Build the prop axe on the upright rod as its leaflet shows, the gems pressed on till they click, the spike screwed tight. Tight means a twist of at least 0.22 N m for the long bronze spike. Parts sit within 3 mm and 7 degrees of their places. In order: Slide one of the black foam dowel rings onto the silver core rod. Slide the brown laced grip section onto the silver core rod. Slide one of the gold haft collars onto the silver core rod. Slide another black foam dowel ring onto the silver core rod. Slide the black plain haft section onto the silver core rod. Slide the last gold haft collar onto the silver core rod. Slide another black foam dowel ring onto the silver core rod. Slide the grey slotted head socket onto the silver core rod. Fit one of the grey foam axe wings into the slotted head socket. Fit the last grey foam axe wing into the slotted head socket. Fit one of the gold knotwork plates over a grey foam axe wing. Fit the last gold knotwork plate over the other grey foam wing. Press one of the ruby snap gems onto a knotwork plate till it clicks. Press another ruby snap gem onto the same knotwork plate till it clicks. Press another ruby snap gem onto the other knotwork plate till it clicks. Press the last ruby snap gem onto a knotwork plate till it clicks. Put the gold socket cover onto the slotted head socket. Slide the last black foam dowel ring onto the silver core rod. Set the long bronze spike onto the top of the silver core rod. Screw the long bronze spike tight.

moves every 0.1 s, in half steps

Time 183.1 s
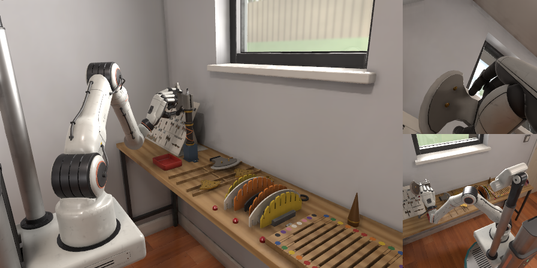C516 R469560603583500555500400500047t521519676i521614678m509562605r486557593l469555582e418517493

R458496469
R461496472
R471498478l500500501
R481498486
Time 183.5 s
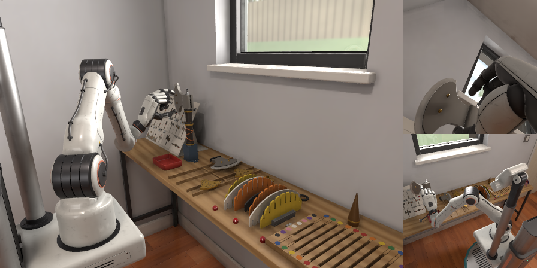C516 R461560598583500555499400500047t521519676i521614678m509562605r486557594l470555584e414515491

hold
hold
hold
R500498497
hold
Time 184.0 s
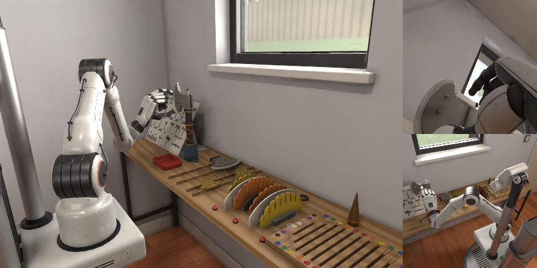C516 R460560597584499555499400500047t521519676i521614678m509562605r486557594l470555585e413514491

R501502490497500503500
R504508480495502506500
R510514464494504510500
R515522452490504515500
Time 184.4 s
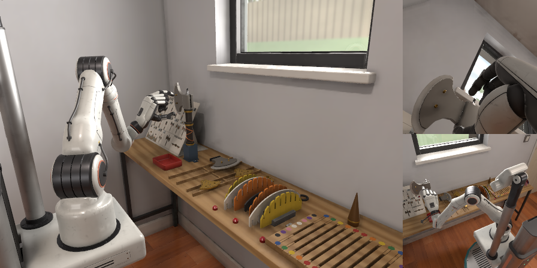C516 R461563593584505554504400503047t521519676i521613678m509562605r486557594l470555585e413512488

R523528446485504521500
R531530445481506526500
R536528449478506529500
R539526457478506531500
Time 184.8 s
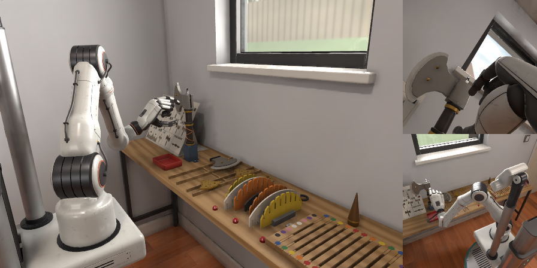C516 R467571581583527549522404516047t521519676i521613678m509562606r486557594l470555585e413503477

R539522467480504533500
R539522473481504531500
R542522476481502531500
R543520481480502533500
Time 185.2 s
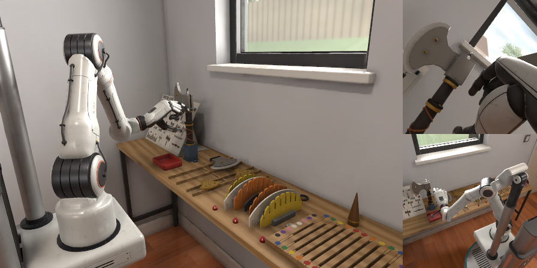C516 R476578575575553541544415528047t521519676i521613678m509562606r486557594l470555585e416495465

R543520484480502533500
R545520488481502531500
R548520491481500531500
R551522493483500532500
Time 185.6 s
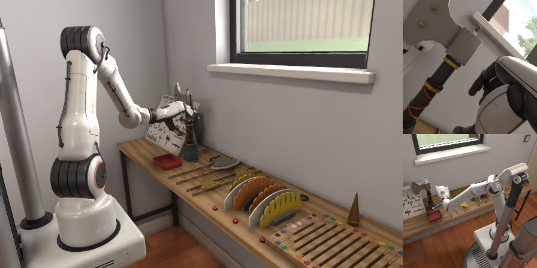C516 R485585572560574530563433539047t521519676i521613678m509562606r486557594l470555585e420492457

R551524496484500531500
R552526498483500532500
R555528500483500532500
R556532503484500531500
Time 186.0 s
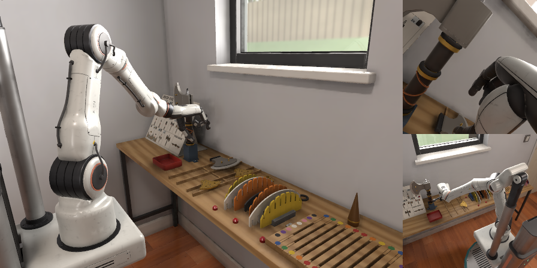C516 R495593571539590519577457547047t521519676i521613678m509562605r486557594l470555585e425491455

R557538504484498531500
R557542507485498529500
R557546510486496528500
R557552510486496525500
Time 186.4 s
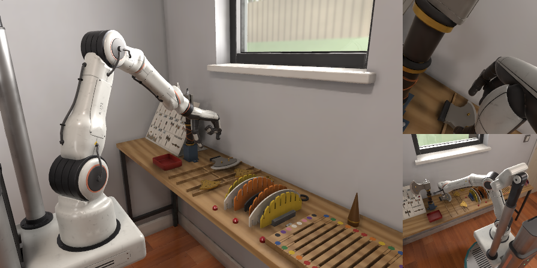C516 R506603572516598508583482552047t521519676i521613678m509562606r486557594l470555585e433496463

R553554509489496522500
R544554507491496519500
R533544505494498513500
R521528503498498506500
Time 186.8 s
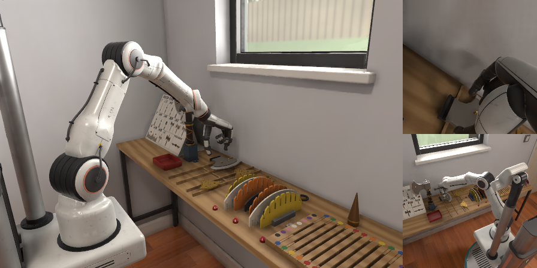C516 R515615574501600500583499555047t521519676i521613678m509562606r486557594l470555585e443503471

R510512501500498503500
R504502498
hold
hold
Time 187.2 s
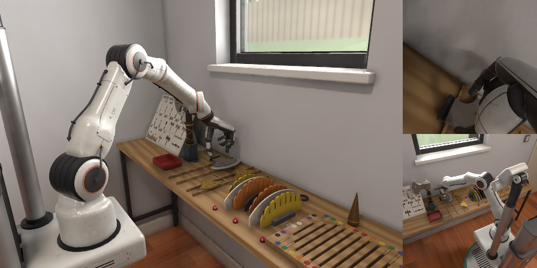C516 R516617574500600500583500556047t521519676i521613678m509562606r486557594l470555585e444505472

R500500497
R500506497
R500512497
R500524497
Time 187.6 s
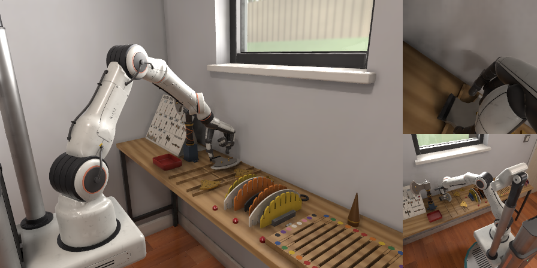C516 R516618574500600500583500556047t521519676i521613678m509562606r486557594l470555585e445505473

R500532497
R500532497
R500526497500498500500
R500520497
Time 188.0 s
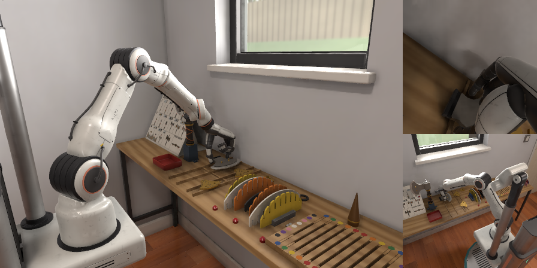C516 R516626574500600499582501557047t521519676i521613678m509562606r486557594l470555585e446507475

R501512498
hold
R500500497
hold
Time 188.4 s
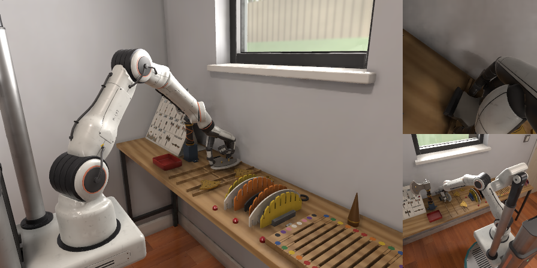C516 R516628574500600500582500557047t521519676i521613678m509562606r486557594l470555585e447508476

Rt500505500i500495500
hold
Rt500505500i500496500
Rt500504500i500496500
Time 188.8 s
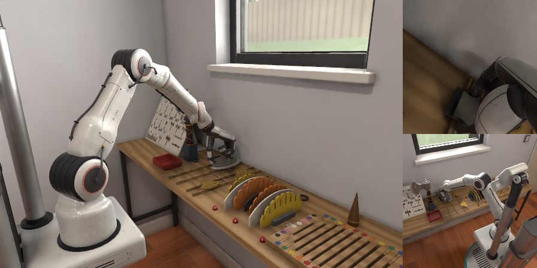C516 R516628574500600500582500557039t521524676i522608678m509562605r486557594l470555585e447508476

Rt500504500i500496500
Rt500504500i500496500
R498494499t501505500i500496500
R498486499t501501500i500500501
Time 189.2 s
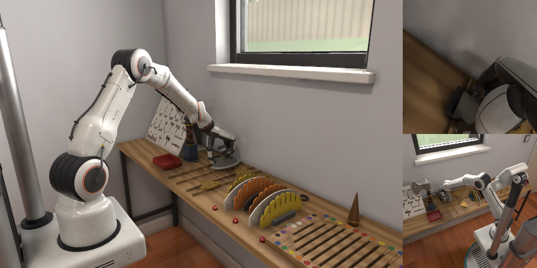C516 R516627574500600500582500557034t521528677i521605678m509562605r486557594l470555585e447508476

R500476497t501513498i501488498m500500498r500500498l501500498
R500466497t502525494i503475494m500499495r500500496l501501496
R501464498t502534491i504466490r500500496
R498472499i504468491m500500495r500500496l501501496
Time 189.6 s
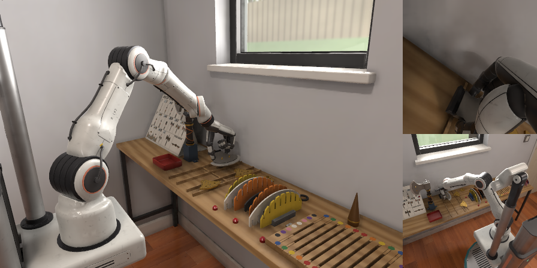C516 R516621574500600500582500557030t522530676i522603678m509561601r486557590l470556581e446506474

R500484497t502534491i504466491m500500495r500500496l501501497
Rm500500496r500501496l501501497
Rm500500496r500501496l500501497
Rm500500496r500501496l500501497
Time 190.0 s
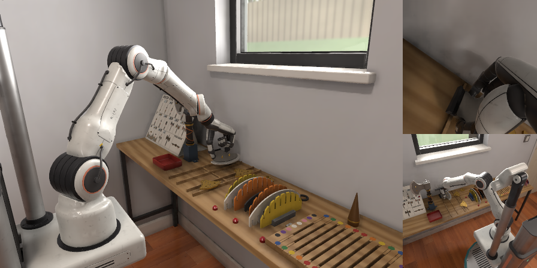C516 R516620574500600500582500557031t521530676i522603678m509561595r486558584l470558576e445505473

Rm500500496r500501496l500501497
R497492497501500498500m500501497r500501496l500501497
R495484496504500495500
R493470496508500491500m500502498r499502498
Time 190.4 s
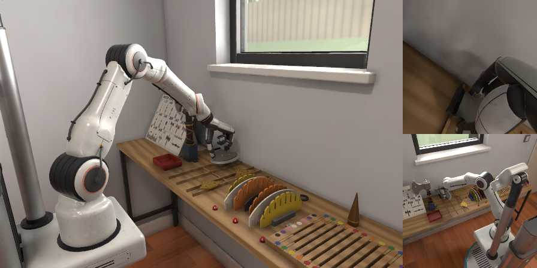C516 R516618574502600502582497557031t521530676i522603678m509562591r486559580l469559573e444504472

R488454495509500487500
R482438493513500482500
R481428491517500478500
R478424492517502475500
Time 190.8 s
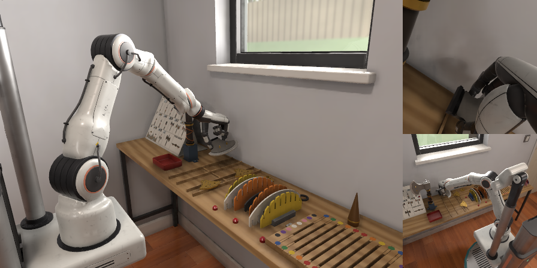C516 R513604573517598512580479555032t521530676i522603678m509563590r486560580l469559573e437498464

R477422493517502475500
R476422495518500473500
R476424495519500472500
R474426496519500472500
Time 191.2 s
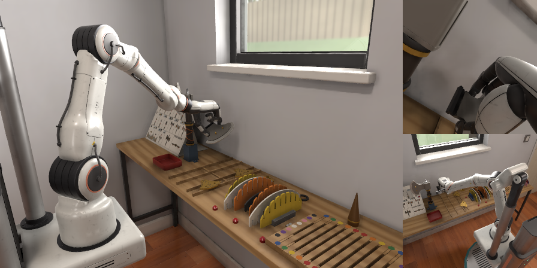C516 R509586573537589526574455550032t521530676i522603678m509563590r486560580l469559573e429492455

R476428498519500472500
R476430498521502470500
R474432499521502470500
R473436501521500470500
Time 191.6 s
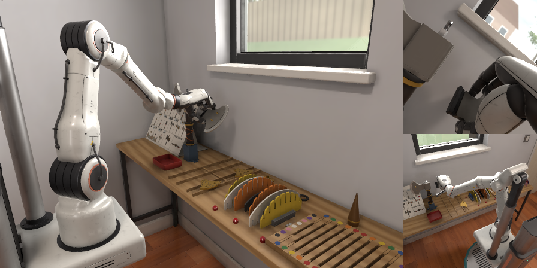C516 R504570574556573538561432541032t521530676i522603678m509563590r486560580l469559573e424490449

R475440502521500470500
R476446503521502470500
R476448503521502470500
R475450505521500470500
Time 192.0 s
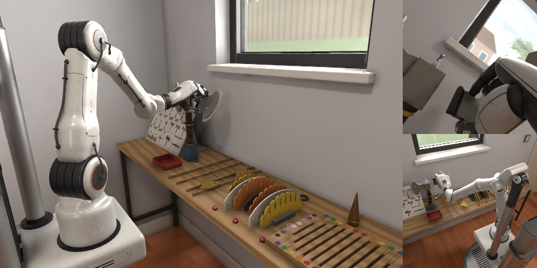C516 R499557576570552548543415529032t521530676i522603678m509563590r486560580l469559573e423490450

R476454506521500470500
R477456509521502470500
R475460510521502470500
R475462510522502469500
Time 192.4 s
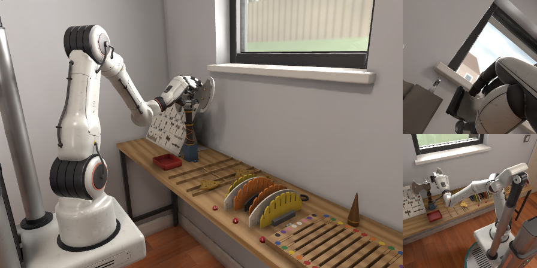C516 R493546579579528555523404516032t521530676i522603678m509563590r486560580l469559573e423492456

R474466512522502469500
R474472515519502472500
R477480514517502475500
R482490511513502479500
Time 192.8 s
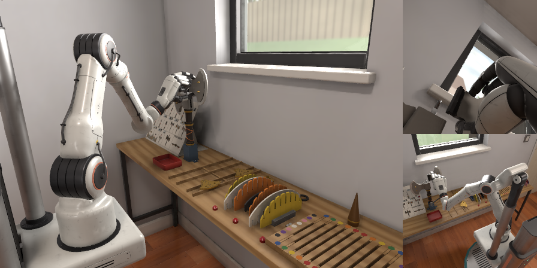C516 R487539583582505557504400503032t521530676i522602678m509563590r486560580l469559573e424496467

R492504506508502488500t504535491m500501499r500501499
R500514500
R501510498
R503502497501502498500
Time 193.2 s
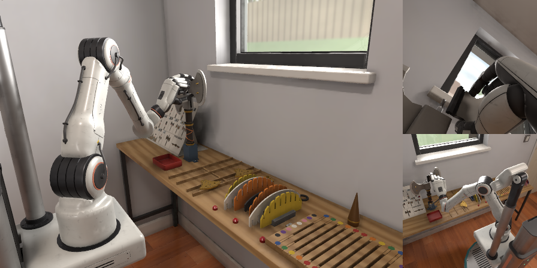C516 R487541583583501556501400500032t522530676i522603678m509564589r486561579l469559573e424499472

hold
hold
R500500497498502499500
R498500499498506499500
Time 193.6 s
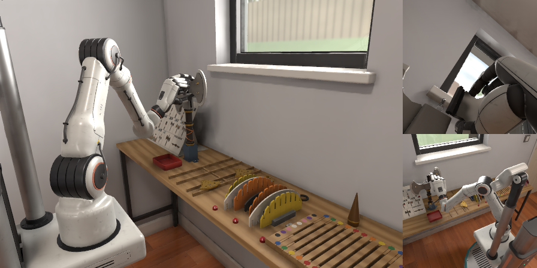C516 R487541583583500555500400500032t522530676i522603678m509564589r486561579l469559573e425500472

R499502502500512497500
R497504503500518497500
R499502504501520496500
R499502502501518496500
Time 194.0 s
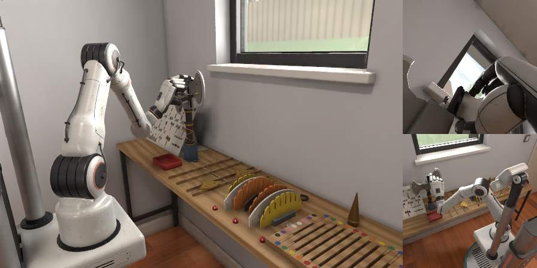C516 R487542584590498544497400501032t522530676i522603678m509564589r486561579l469559573e423503477

R500506500501512498500
R498510499500506500500
R500512497
R500512497
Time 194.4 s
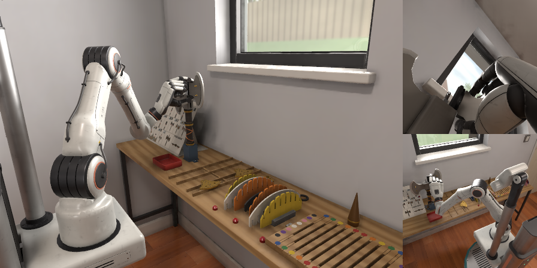C516 R487544584592497540497400501031t523532676i521604678m509564589r486561579l469559573e423505480

R501510498t501533491i504465490
hold
hold
hold
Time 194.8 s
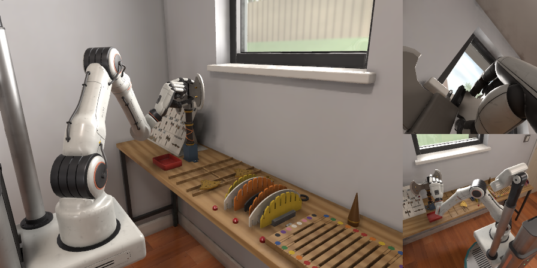C516 R487546584592498540497400501031t523532676i520604678m509564589r486561579l469559573e423506481

R501490496
R500484497
R500480497
R500482497t500531491i506464489
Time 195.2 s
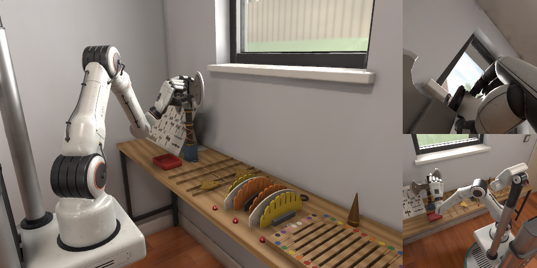C516 R487543584592498540497400501031t523532676i521604678m509564589r486561579l469559573e423505480

R500488497
hold
hold
R503498497500498500500t503534491i503466490
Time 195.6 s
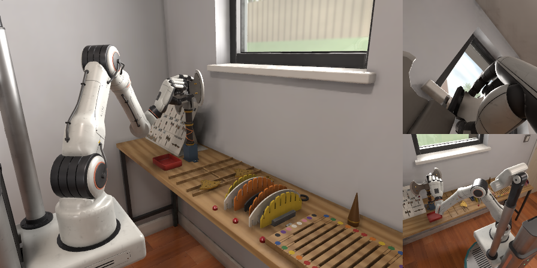C516 R487542584592498540497400501032t520531676i523603678m509564589r486561579l469559573e423504479

R503500497499496502500
R503504497
R501510498
R501512498
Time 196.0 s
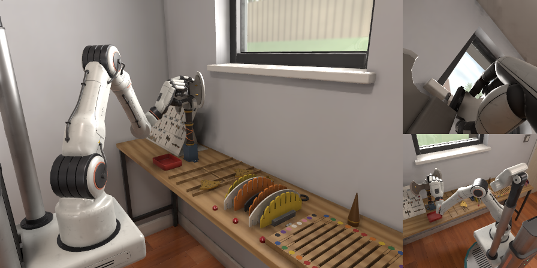C516 R487544584591498542498400501032t521531676i521603678m509564589r486561579l469559573e423504479

R500510497
R500510497
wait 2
Rt501531491
R501504498
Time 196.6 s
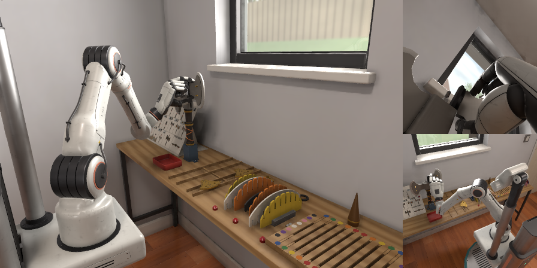C516 R487544584591498542498400501031t522532676i520605678m509564589r486561579l469559573e423505480

R501498498
R500492497
R500486497
R500482497
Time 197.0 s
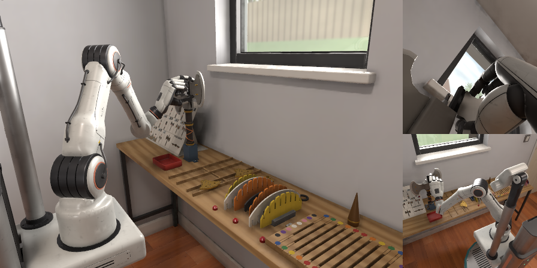C516 R488543584591499542498400502031t521532676i521604678m509564589r486561579l469559573e423504479

hold
Rt500532491
hold
R500496497
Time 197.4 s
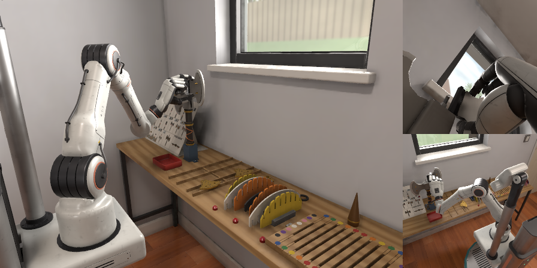C516 R488542584591499542498400502031t519532676i521604678m509564589r486561579l469559573e423504478

hold
R498502496498498499500
R495506496
R497510497t504532492
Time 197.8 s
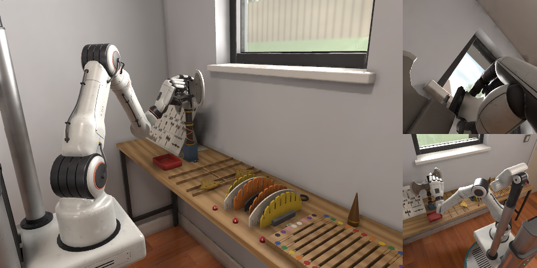C516 R487543584590498543497400502031t519532676i521604678m509564589r486561579l469559573e423503478

R498512499
R500512497
R500512497
hold
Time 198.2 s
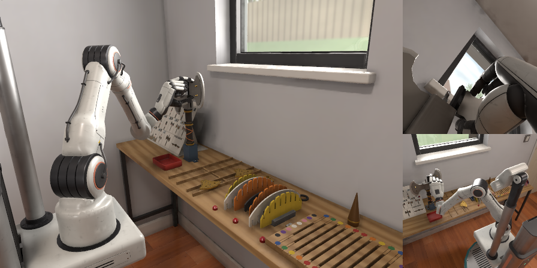C516 R487544584591498542497400502030t522533676i520605678m509564589r486561579l469559573e423504480

hold
R501506498497500500500t499530492
hold
R500506497
hold
R500500497
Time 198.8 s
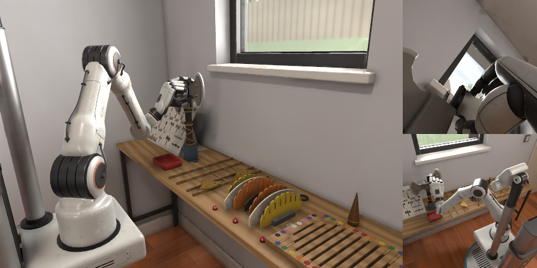C516 R487545584590498543497400502030t522533676i520605678m509564589r486561579l469559573e423504480

R501492498
R501488498
R500484497t500531491i506463489
hold
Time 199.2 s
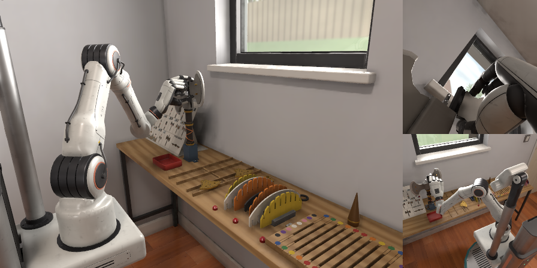C516 R487543584591499542497400503031t520532676i521604678m509564589r486561579l469559573e423503478

hold
hold
Rt505533491i504466490
hold
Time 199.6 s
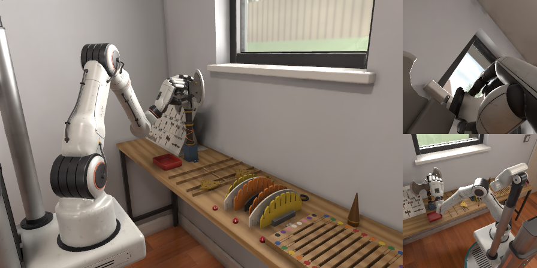C516 R487542584591499543497400503031t517531676i523603678m509564589r486561579l469559573e423503478

R498498499503498500500
R497500497507498498500
R496504499510498498500t506533491i502466490
R494506500513498498500
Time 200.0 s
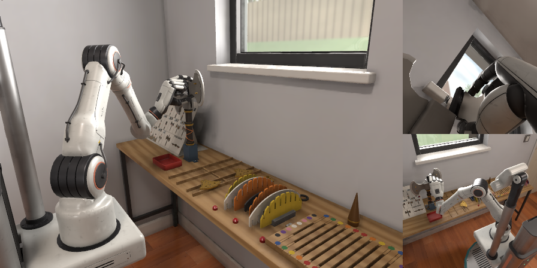C516 R486543584590496544496400499031t518531676i524603678m509564589r486561579l469559573e423505480

R496508499511498499500
R497510497
R500512497
R500516497
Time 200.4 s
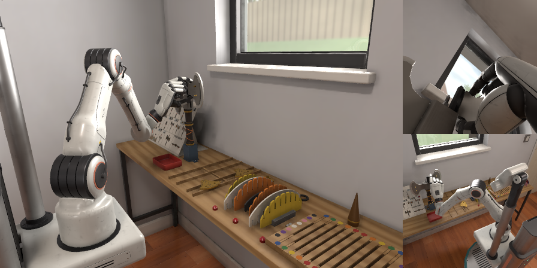C516 R486544584589493545496400493031t521532676i522604678m509564589r486561579l469559573e423507483

hold
Rt502529492
R500506500
hold
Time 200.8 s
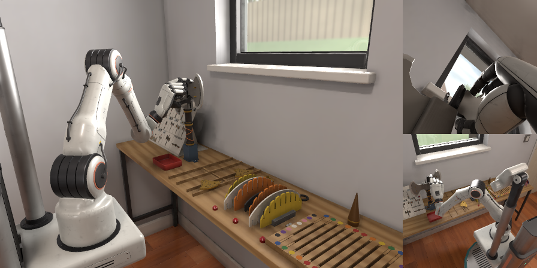C516 R486545584589493544496400493030t524534676i521606678m509564589r486561579l469559573e423507483

Rt499528493
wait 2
R500500497
R500492497t498528492
R501488498t498529492i505462489
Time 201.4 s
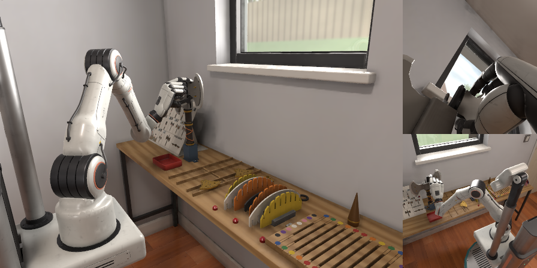C516 R485545584589494544496400493030t522533676i522605678m509564589r486561579l469559573e423507483

R501484498
hold
R498494496
Rt503532491i504465490
